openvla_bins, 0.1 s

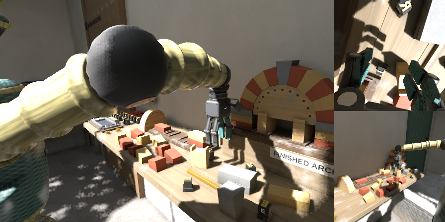R 193 101 772, 7 97 23, -74 21 -64, 72. Camera 1246, -7 -97 -23

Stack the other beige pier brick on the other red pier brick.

136 133 112 128 124 127 163
